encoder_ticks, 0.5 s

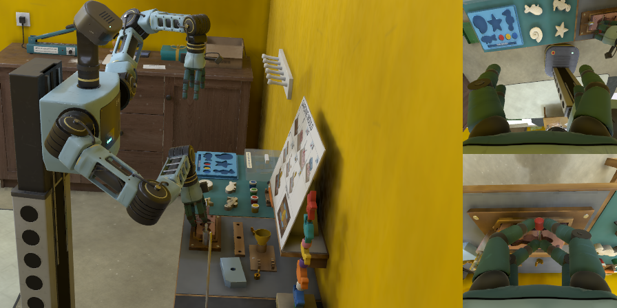R joints 63 21 -88 112 -133 90 172, 396 5 41, 27 3 -96, -12 99 0, 9, tips 19 -13 130, 19 12 131, -19 6 128, -19 -7 129. L joints 11 123 22 122 -45 97 -52, 316 292 371, 0 0 -100, 0 -100 0, 112, tips 19 66 131, 19 -66 131, -19 -66 131, -19 66 131. Torso joints 669. Base. Camera 639 -1681 1011, -8 91 -40, 99 12 6
2761,2286,1051,3319,540,3074,4008,9,19,-13,130,19,12,131,-19,6,128,-19,-7,129,2172,3447,2293,3436,1541,3152,1459,112,19,66,131,19,-66,131,-19,-66,131,-19,66,131,669,0,0,2048

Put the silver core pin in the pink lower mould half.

2761,2284,1052,3317,541,3073,4007,14,19,-17,130,19,14,131,-19,0,126,-19,-1,126,2172,3447,2293,3436,1541,3152,1459,112,19,66,131,19,-66,131,-19,-66,131,-19,66,131,669,0,0,2048
